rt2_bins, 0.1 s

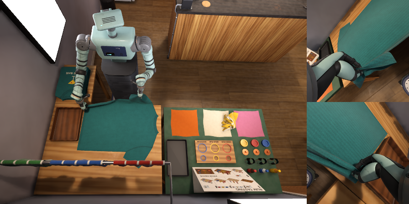R 427 -278 61, -43 0 -90, 90 -1 -43, 0, tips 18 38 102, 20 50 105, 3 47 105. L 341 205 127, -24 0 -97, -97 -4 24, 0, tips 13 -39 102, 18 -46 105, 3 -44 104. Base. Camera 949 266 1495, -37 4 -93, 0 100 4

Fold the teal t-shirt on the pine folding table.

0 130 128 128 128 132 128 255 128 128 128 128 128 128 128 128 128 131 129 129 128 131 125 255 128 127 128 128 128 128 128 128 128 128 128 128
